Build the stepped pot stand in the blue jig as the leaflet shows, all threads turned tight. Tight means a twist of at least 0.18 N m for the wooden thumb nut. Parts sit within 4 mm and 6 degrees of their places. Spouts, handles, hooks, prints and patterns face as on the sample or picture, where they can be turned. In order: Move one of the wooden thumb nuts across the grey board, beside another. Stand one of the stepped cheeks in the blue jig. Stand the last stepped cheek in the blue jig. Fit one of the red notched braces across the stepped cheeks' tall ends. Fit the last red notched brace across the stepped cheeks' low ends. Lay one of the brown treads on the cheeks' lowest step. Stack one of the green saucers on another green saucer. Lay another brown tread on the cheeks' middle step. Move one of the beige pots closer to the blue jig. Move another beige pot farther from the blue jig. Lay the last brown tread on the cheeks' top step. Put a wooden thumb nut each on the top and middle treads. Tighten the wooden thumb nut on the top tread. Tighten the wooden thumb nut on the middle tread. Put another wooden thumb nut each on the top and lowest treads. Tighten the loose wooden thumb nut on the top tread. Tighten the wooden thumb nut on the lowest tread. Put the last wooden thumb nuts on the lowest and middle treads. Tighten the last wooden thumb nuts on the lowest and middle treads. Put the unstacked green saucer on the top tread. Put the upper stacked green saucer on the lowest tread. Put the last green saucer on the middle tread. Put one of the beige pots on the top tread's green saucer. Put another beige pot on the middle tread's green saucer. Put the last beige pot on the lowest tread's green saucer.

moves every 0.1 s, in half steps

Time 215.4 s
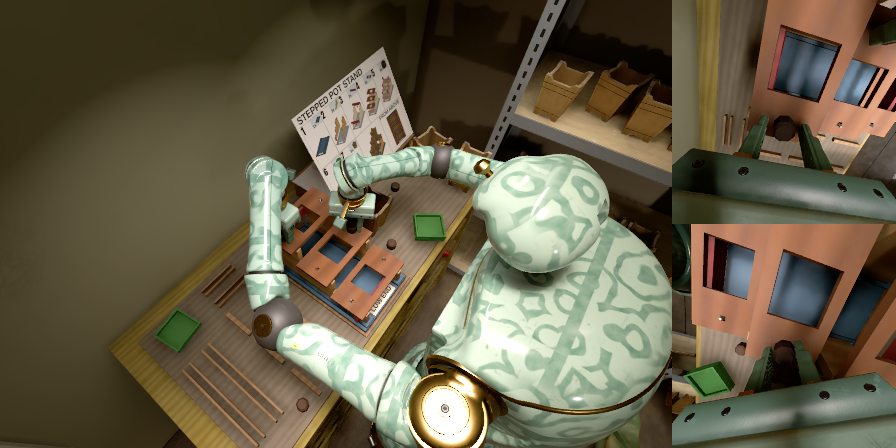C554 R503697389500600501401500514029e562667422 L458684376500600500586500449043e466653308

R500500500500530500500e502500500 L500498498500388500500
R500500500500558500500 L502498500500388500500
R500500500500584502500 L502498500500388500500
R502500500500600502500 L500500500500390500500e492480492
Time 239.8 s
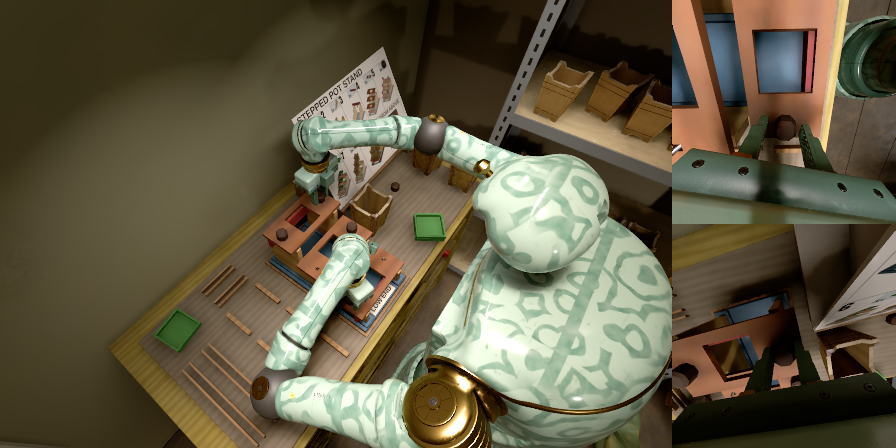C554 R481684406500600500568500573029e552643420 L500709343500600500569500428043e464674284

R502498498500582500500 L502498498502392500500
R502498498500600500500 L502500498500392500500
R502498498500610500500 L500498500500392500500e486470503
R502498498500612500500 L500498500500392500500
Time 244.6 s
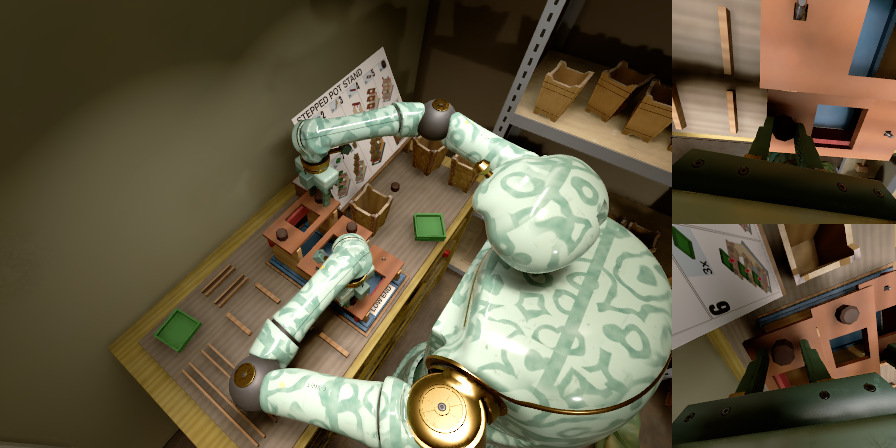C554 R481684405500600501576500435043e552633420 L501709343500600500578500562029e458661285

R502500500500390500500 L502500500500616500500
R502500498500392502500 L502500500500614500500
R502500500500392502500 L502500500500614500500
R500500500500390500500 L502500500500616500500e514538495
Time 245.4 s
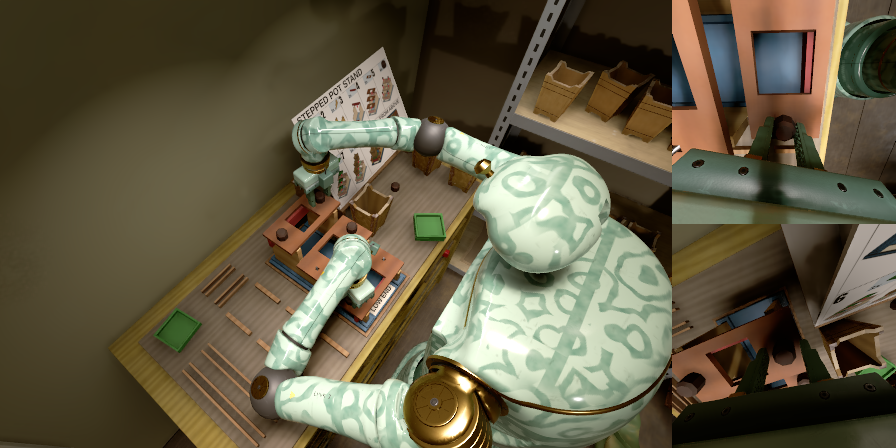C554 R481684405500600500570500572043e551644419 L501709343500600500553500415029e464674284

R502500500500462500500 L502500500500594500500
L502500500500570498515
L502500500500540500500
L502500498500514500500
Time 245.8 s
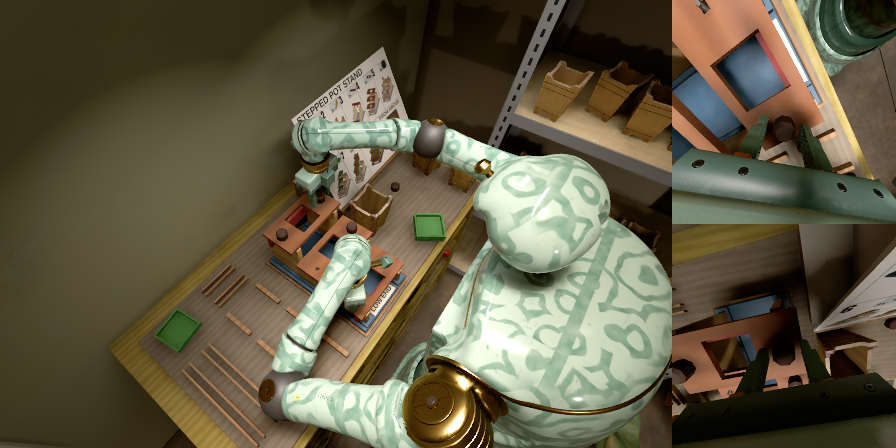C554 R482684405500600500562500579043e551646419 L501709343500600500513500401044e467680284

hold
hold
hold
R500500500502500502477 L500500500500470500500
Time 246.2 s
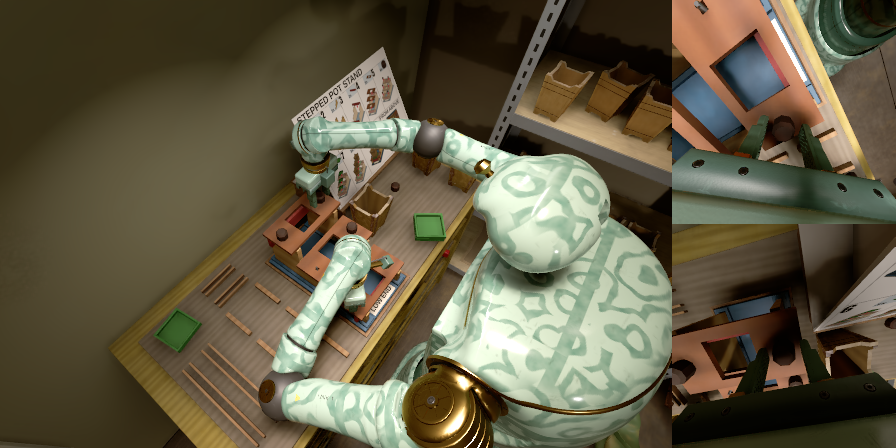C554 R481684405500600500562500579043e551646419 L501709343500600500515500401044e467680284

L500500500500436500500
L500498500500410500500e484474501
R502500500500504500500 L500498500500396500500
R502500500500528500500 L502500498500388500500e484470501
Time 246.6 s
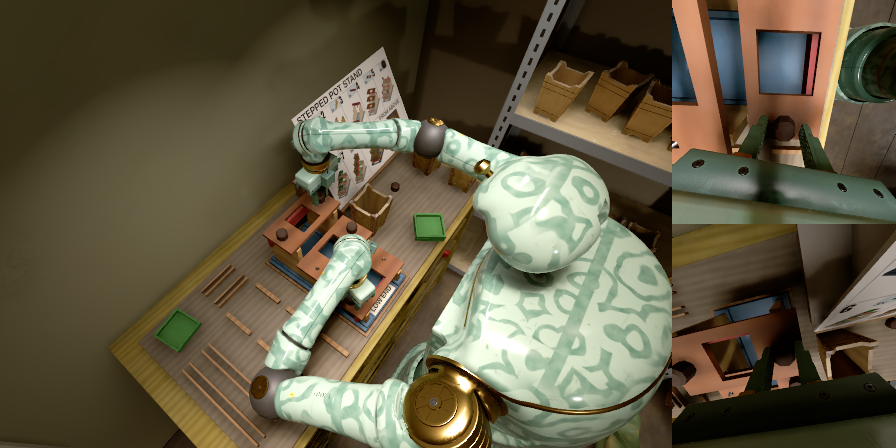C554 R481684406499600501564500577029e551646419 L501709343500600500574500432044e464674284

R502500500500558500500 L502498498500384500500
R502500500500584500500 L502498500500384500500
R502500500500598500500 L500498500500384500500e486470501
R502500500500604500500 L500500500500386500500
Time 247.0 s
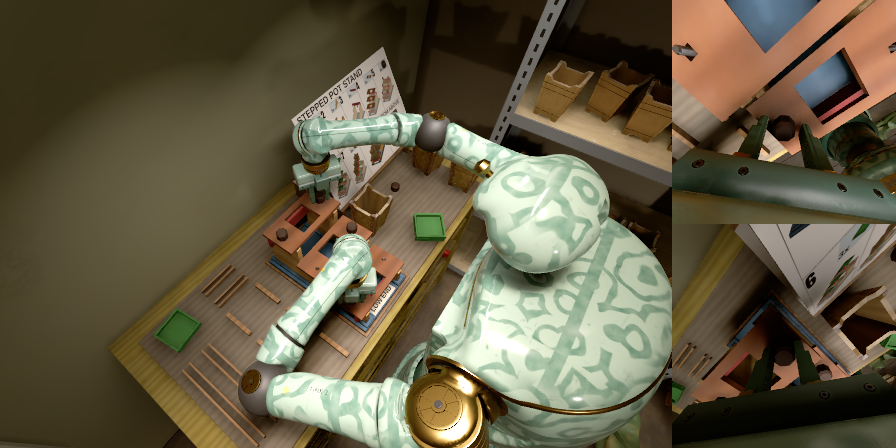C554 R481685406499600501594500533029e552642420 L501709343500600500600500501044e461667285

R502500500500606500500 L502500498500388500500
R502500500500606500500 L502498500500388500500
R502500498500608500500 L500498500500384500500e492472502
R502500498500608500500 L500498500500384500500
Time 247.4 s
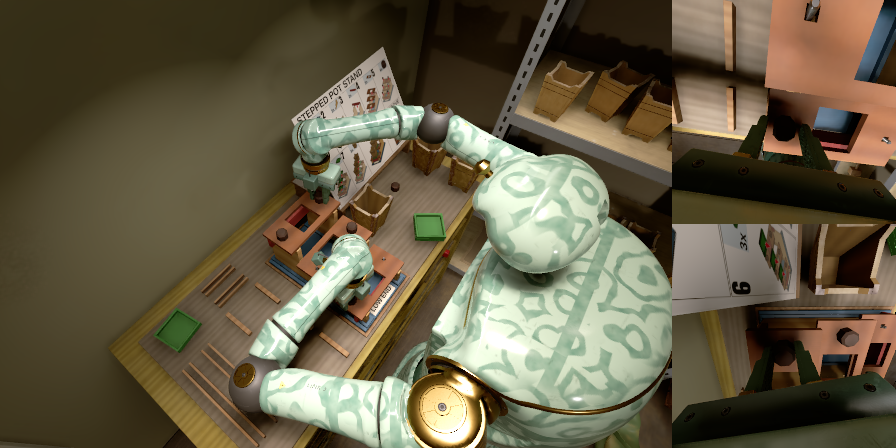C554 R481685406500600501586501449029e552636420 L501709343500600500559500581044e458661285

R502498498500606500500 L502498500500386500500
R502498498500608500500 L502498498500386500500
R502498498500608500500 L502498498500386500500e494476502
R502498498500608500500 L502498498500384500500
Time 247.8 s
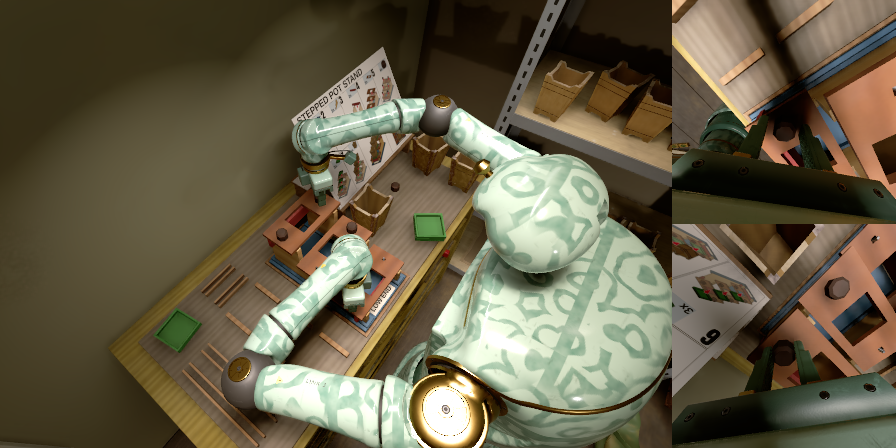C554 R481685406500600501534501406029e553630420 L501709343501600500490500599044e457655286

R502498498500608500500 L502500500500384500500
R502498498500606500500 L500500500500386500500
R502498498500606500500 L500498500500386500500e498476504
R502498498500606500500 L502498500500386500500
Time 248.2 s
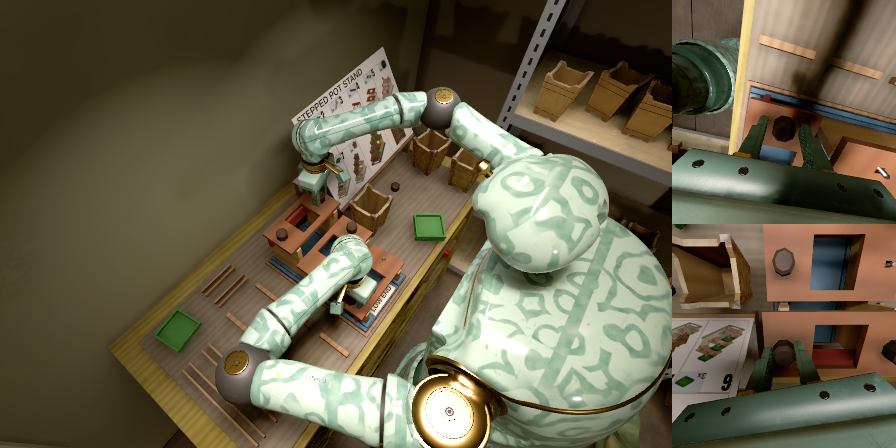C554 R481685406500600501449500414029e553624419 L501709344500600501413500549044e456649286

R502498496500608500500 L502498500500388500500
R502498496500608500500 L502498498500406500500
R502498496500608500500 L502498498500430500500
R502498496500608500500 L500500498500460500500
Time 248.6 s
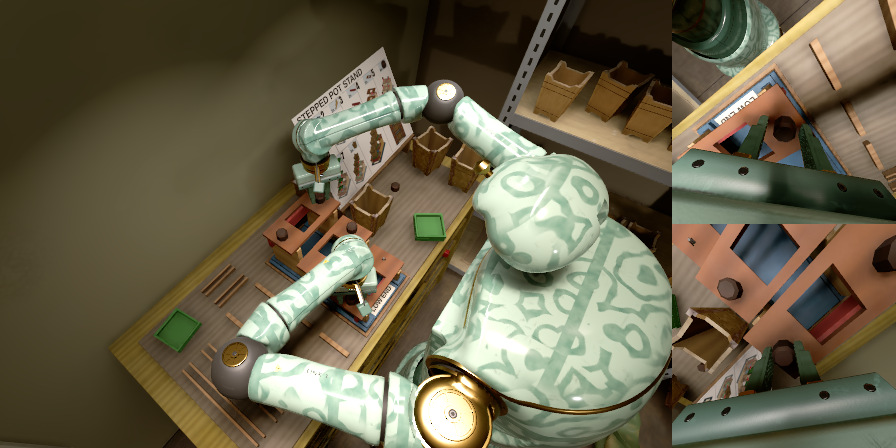C554 R481685406500600501403500477029e552619417 L501709344500600501401500490044e456644288

R502498496500606500500
R500498496500606500500e495466480 Le500502498
R500498496500604500500
R500498498500586500500
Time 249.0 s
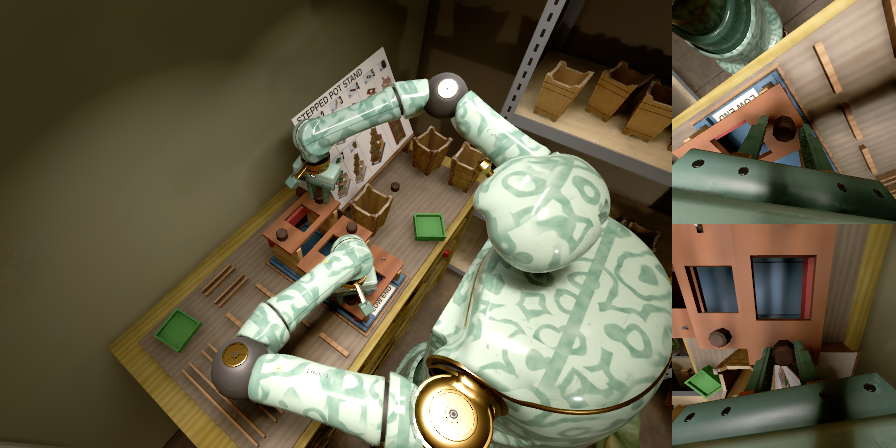C554 R481685406500600500414500550029e552612414 L501709344500600501401500487044e456643288

R500498498500566500515
R500498498500536500500 L502498500
hold
hold
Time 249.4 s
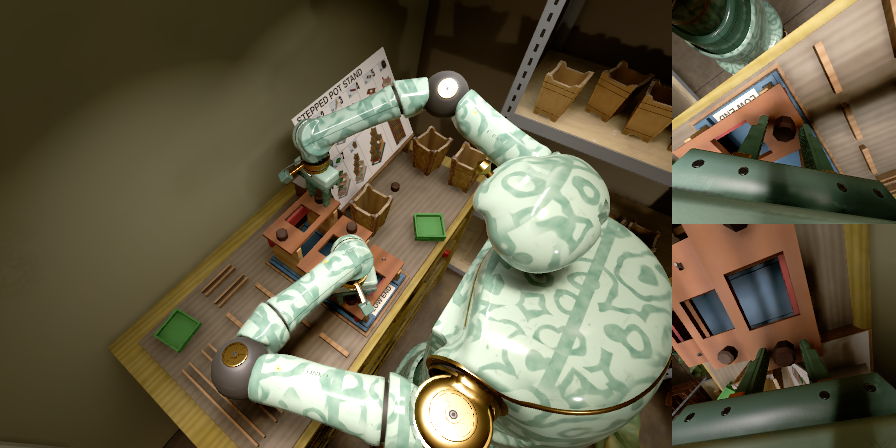C554 R481685406500600500427500568044e551610412 L501709344500600501401500487044e456643288

hold
R502498498500500500500
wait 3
R500500500500472500500 L500500500500500500477
R500500500500440500500
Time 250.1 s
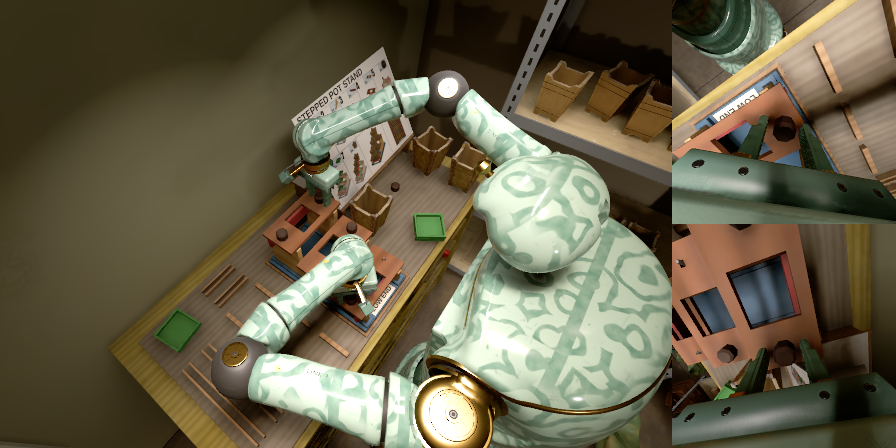C554 R481685405500600500422500563044e551611412 L501709344500600501401500487035e456643288

R500500500500416500500
R502498500500402500500 L502500500498504500500
R502498500500394500500e501526514 L502500500498530500500
R502500500500394500500 L502500500500560500500
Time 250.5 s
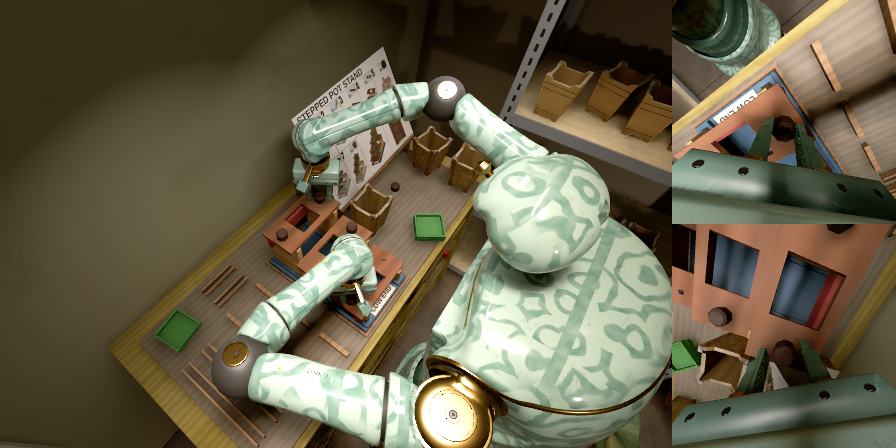C554 R481685405500600500400500509044e552616416 L501709344500600500400500491029e456644288

R500500498500394500500 L502500500500588500490e500528496
R502500498500392500500 L502500500500606500500
R502500500500392500500 L502500500500614498500
R500498500500392500500 L502500500500616498500
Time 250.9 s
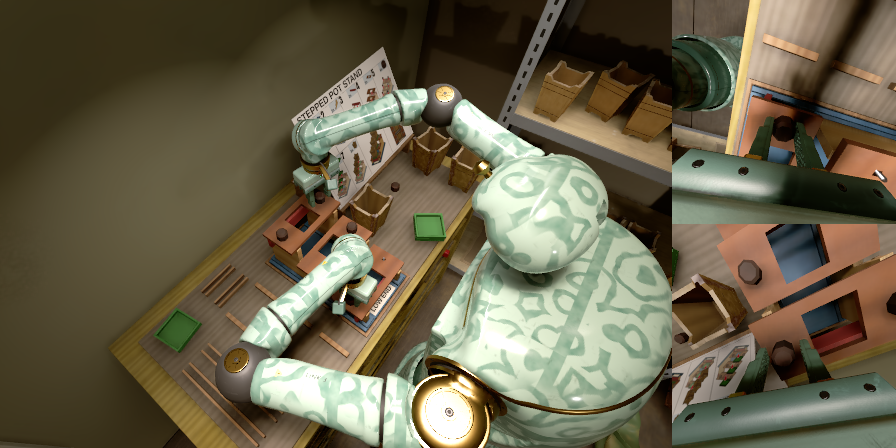C554 R481685405500600500430500429044e552623419 L501709344500600500422500563028e456649287

R500498500500392500500e498522504 L502500500500616498500
R500500500500394500500 L502500500500614498500e506534494
R502500498500394500500 L502500500500616500500
R502500500500394500500 L502500500500614500500
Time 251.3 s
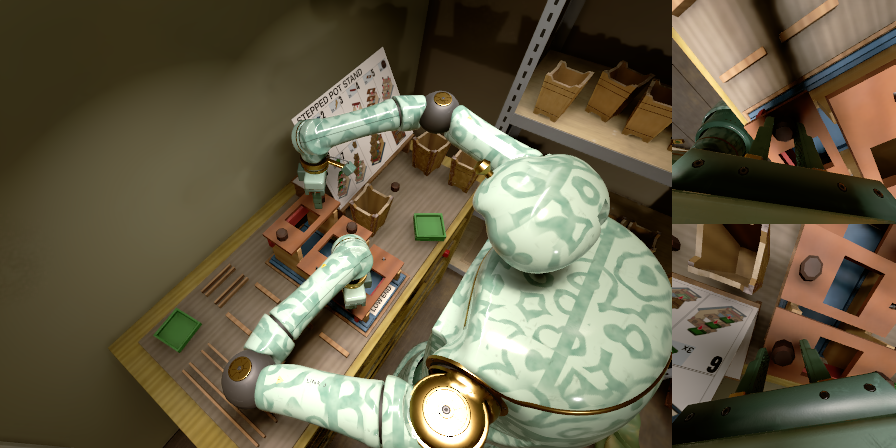C554 R481685405500600501501501400044e552628420 L501709344500600500495500600028e457655286

R502500500500392500500 L502500500500616500500e508532496
R502500498500394500500 L502500500500614500500
R500498498500392500500 L502500500500616500500
R500498500500392500500 L502500500500616500500e510532499
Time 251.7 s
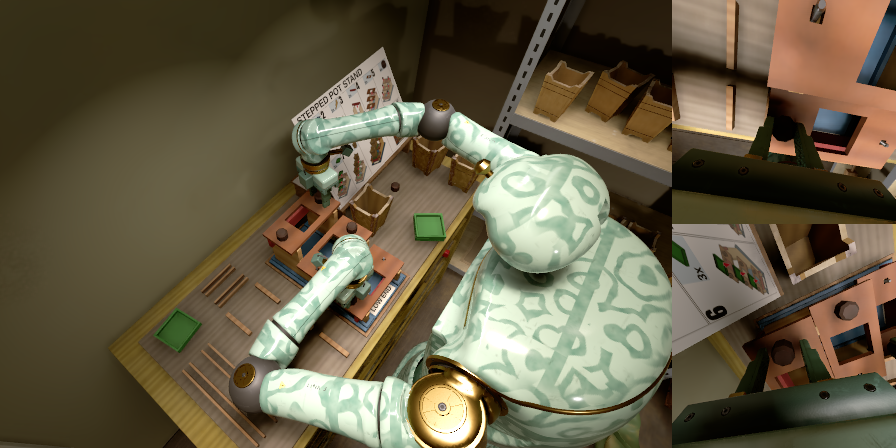C554 R481684405500600501572501430044e552634420 L501709344500600501572500570028e459661285

R500500498500394500500 L502500500498614500500
R502500498500392500500 L502500500500616500500
R502500500500394500500 L502500500500614500500e514534499
R502500500500392500500 L502500500500614500500
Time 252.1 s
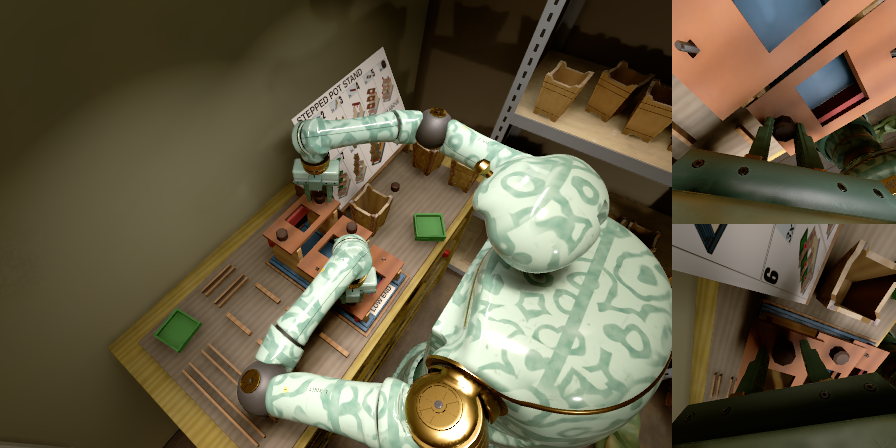C554 R481685405500600501600500501044e552640420 L501709343500600500600500494028e461668285

R500500500500392500500 L502500500500616500500
R500498498500396502500 L502500500500616500500e518536499
R502498498500412502500 L502498500500616500500
R502500500500434500500 L502500500500612500500
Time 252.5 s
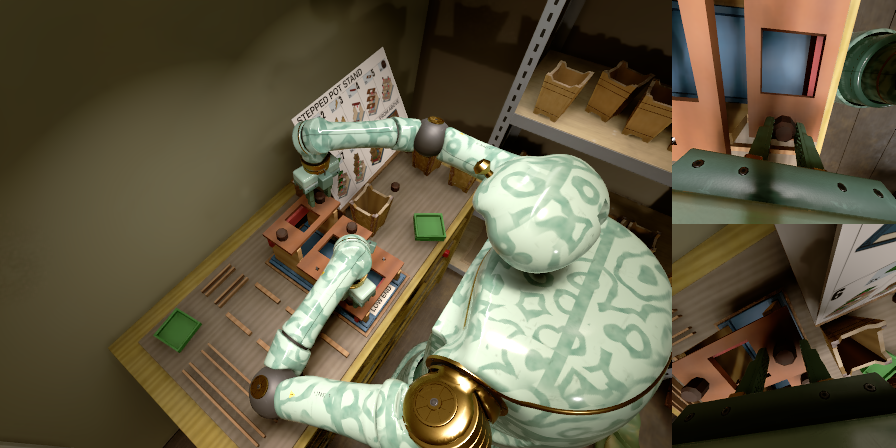C554 R481684405499600501574500568044e551645419 L501709343500600500562500421028e464675284

R502500500500464500500 L502500500500594500500e516530501
R500500500500488500500 L502498500500572500515
L502498500500538500500
L502500500500514500500
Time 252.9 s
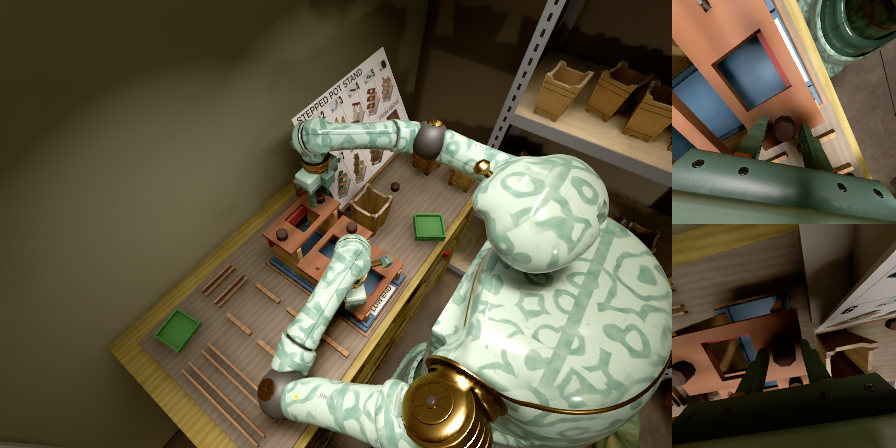C554 R481685405500600500562500579044e551646419 L501709343500600500513500401043e467679285

R502498498
hold
hold
R502498498500500500477 L500498498500468500500
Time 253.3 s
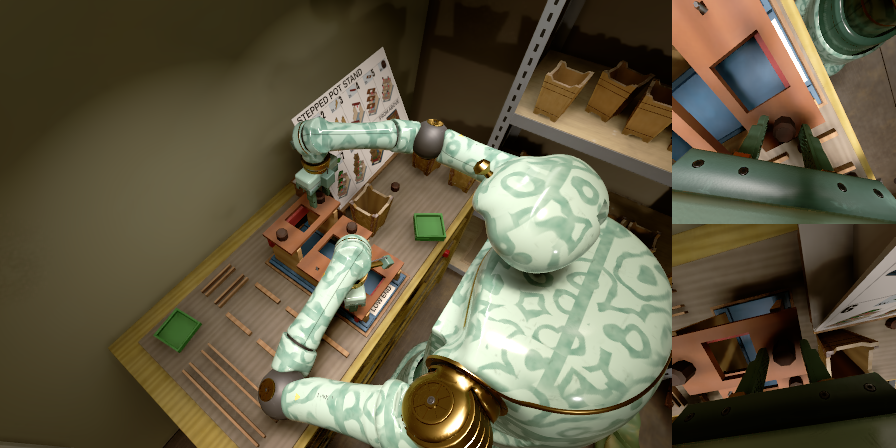C554 R481685405500600500562500578044e551646419 L501709343500600500512500401043e467680285

L500498498500436500500
L500498500500408500500e486476499
R502498498500504500500 L502498500500394500500
R502498498500530500500 L502500498500386500500
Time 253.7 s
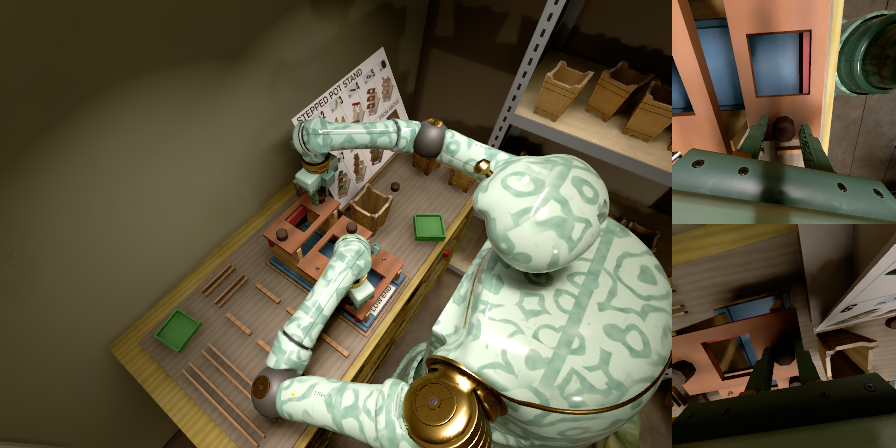C554 R482685405500600500562500578029e551646419 L501709344500600500558500419043e464674285

R502498498500562500490 L500500498500384500500e484468499
R502498498500588498500 L500498498500384500500
R502498498500606498500 L502498500502384500500
R502498498500614500500 L502498500502386500500e488472501
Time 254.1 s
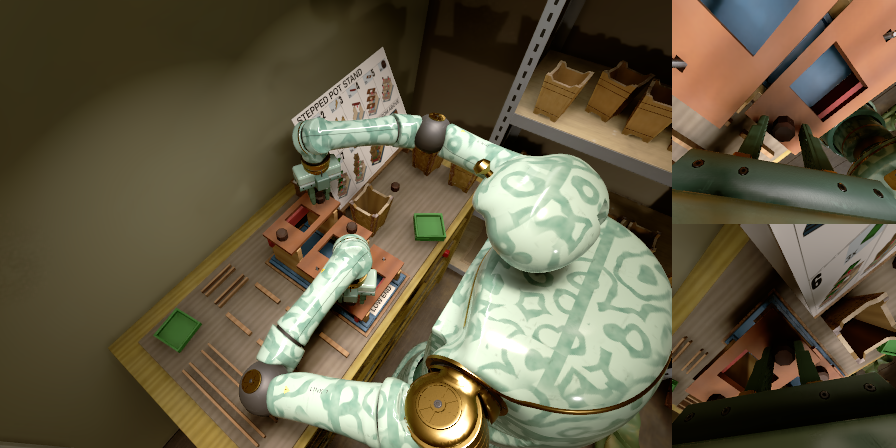C554 R481685405500600500592500539028e552642420 L501709343500600500600500491043e460667285

R502498498500614498500 L502498498500386500500
R502498498500616498500 L500498498500386500500
R502498498500616498500 L500498500500386500500e492472502
R502498498500616498500 L502498498500384500500
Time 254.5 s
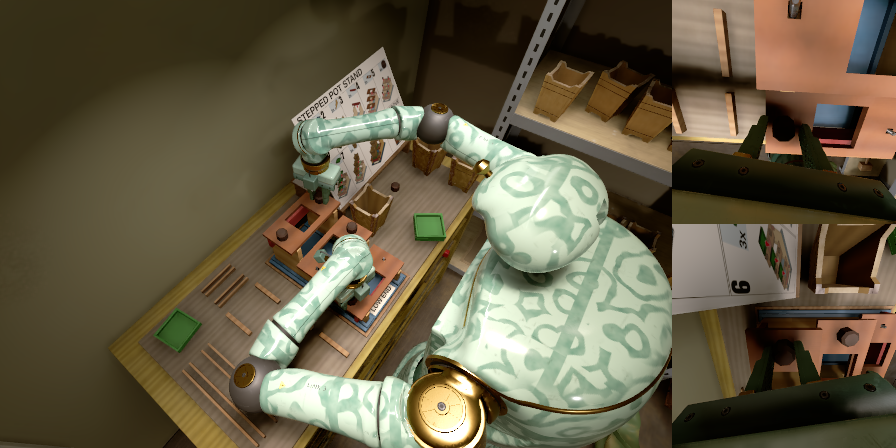C554 R481685405499600500585501448028e552635421 L501709344500600500566500575043e458661285

R504498498500616498500 L502498498500384500500
R504498498500618498500 L500498500500384500500e494472504
R504498498500614498500 L502500500500386500500
R502498498500616500500 L502500498500384500500
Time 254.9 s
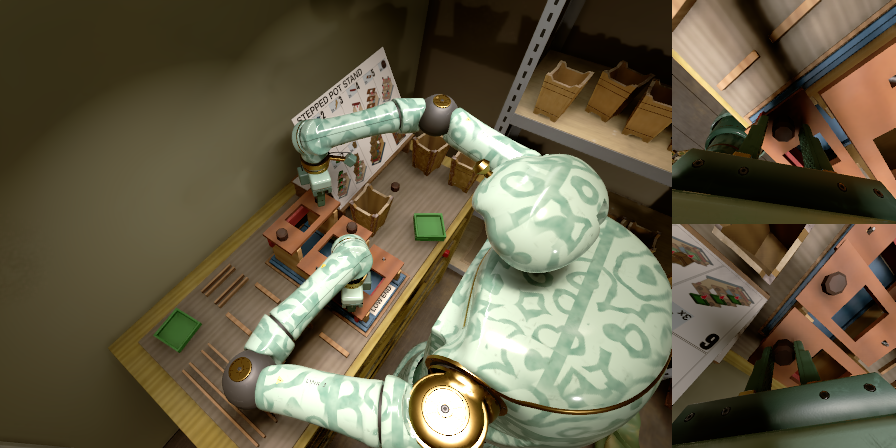C554 R481685406500600501517501401028e553629420 L501709344500600500487500599043e457655286

R502498498500616500500 L502498498500384500500
R502498496500614500500 L502498500500386500500e498476506
R502498496500614500500 L502498500500388500500
R502498496498616500500 L502498498500404500500
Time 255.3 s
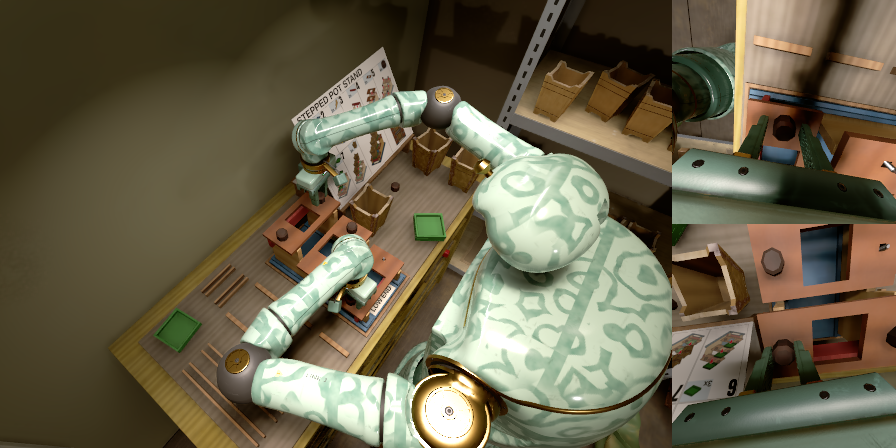C554 R481685406500600501437500422028e552623419 L501709344500600500417500556043e456649287

R502498496498616500500 L502498498500430500500
R502498496500616500500 L500498498500462500500
R502498496500616500500 L500498498500486500500
R500498496500618500500e495464482
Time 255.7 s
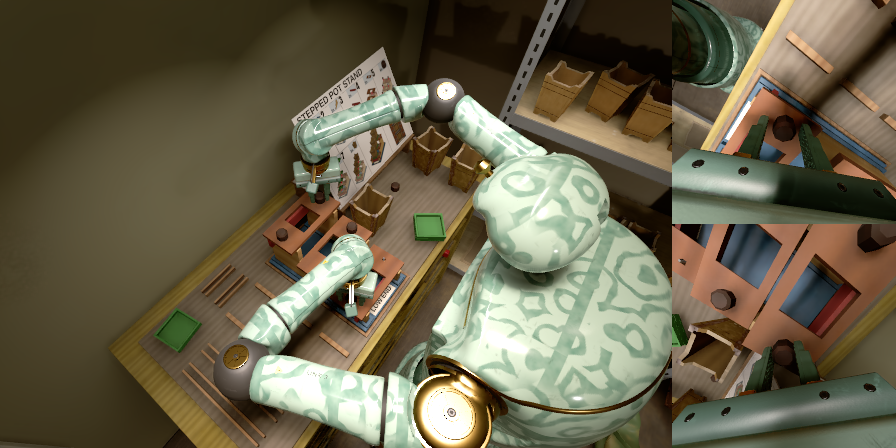C554 R481685406500600501401500484028e552617416 L501709344500600500404500526043e456646287

R500498496500614500500
R500498496500594500500
R500498498500572500500 L500500500
R500498498500544500500
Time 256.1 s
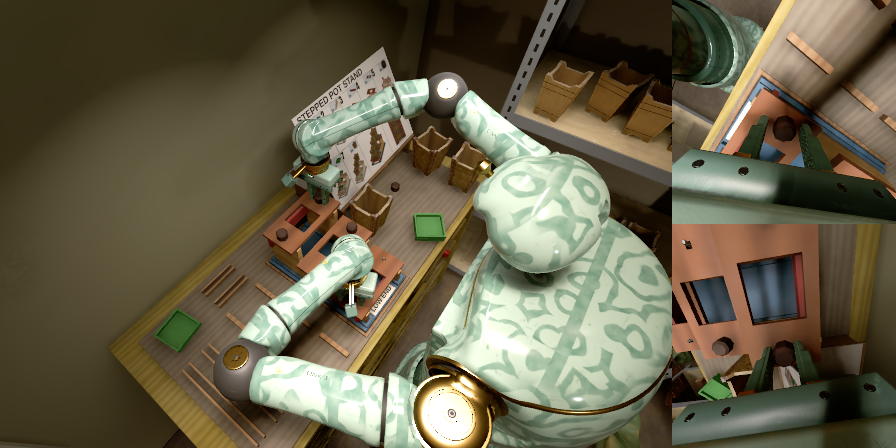C554 R481685405500600501419500559029e551611413 L501709344500600500403500526043e456646287

R502498500500518500514
R502498500
hold
hold
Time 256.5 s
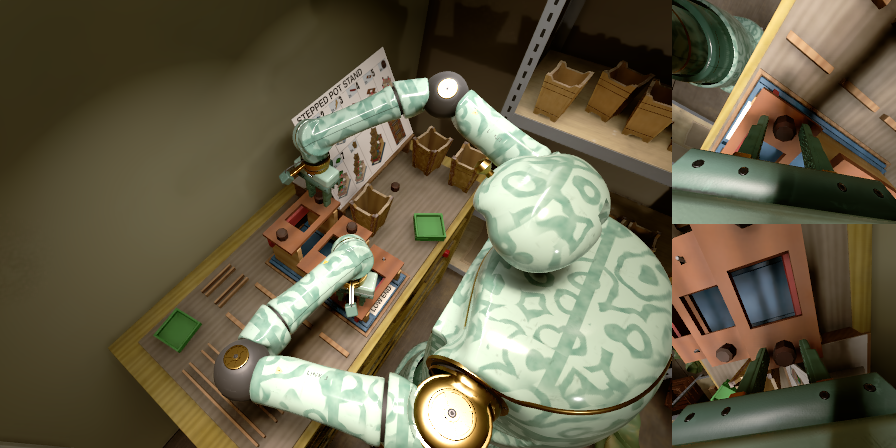C554 R481685405500600500424500565043e551611412 L501709344500600500403500526043e456646287

hold
hold
R502486500 L502500500500500500477
R502472500500498500500
R510456503500492500500
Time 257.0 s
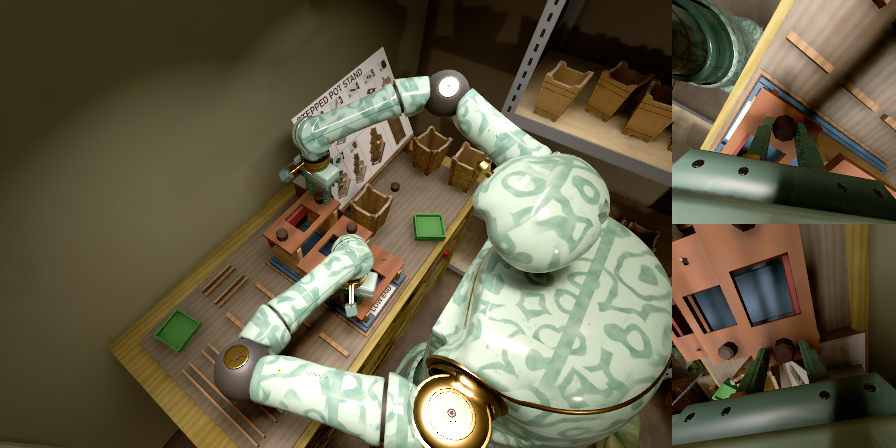C554 R481682406500600500424500565043e552610412 L501709344500600500403500526029e456646288

R520450507500482500500 L502498498500506500500
R535464514500464500500 L502498498500530500500
R547486516500448500500e542488534 L502498498500560500500e500520496
R551500519500442500500 L502498498500586500500
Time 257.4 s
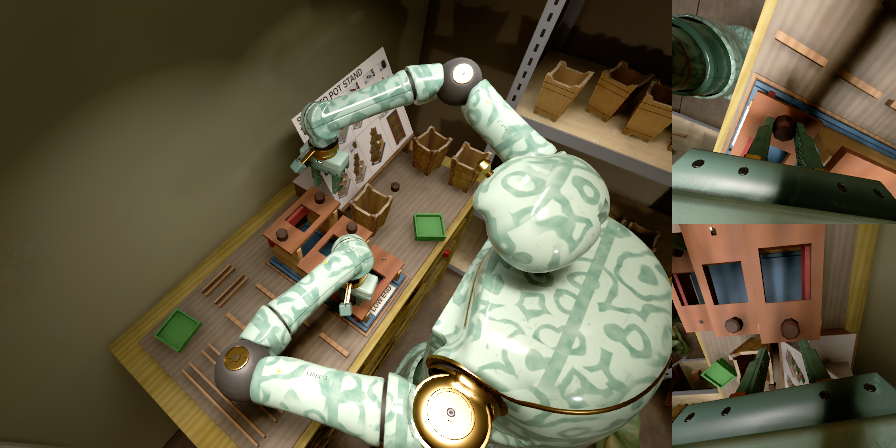C554 R488675408499600501410499544043e559606417 L501709344500600500411500546029e456648287

R551506519500440500500 L502498498500604500500
R551508521500440500500 L500498498500612500500
R551510521500440498500 L500498500500612500500e504530496
R551510519500440498500 L500498500498614500500
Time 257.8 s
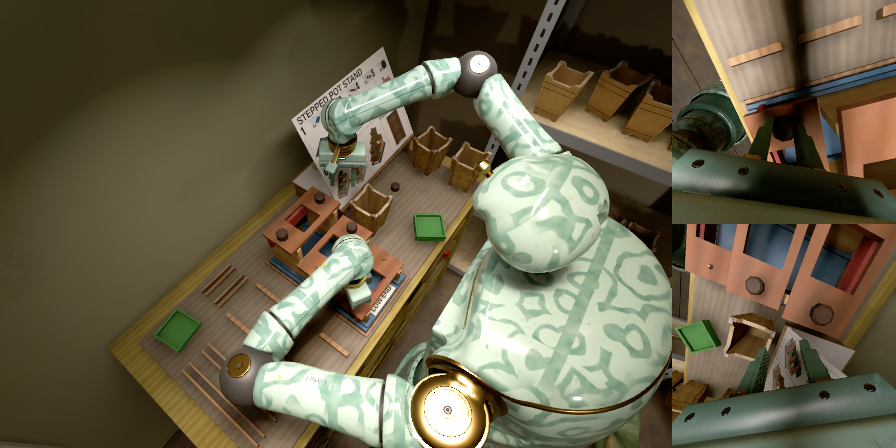C554 R497677412499600501400499507043e569608426 L501709344500600500460500592029e457654286

R551510519500440498500 L500498500500612500500
R553508521500438500500 L500498500500614500500
R551510521500438500500 L500498500500614500500e508532494
R551510519500440498500 L500498500500614500500
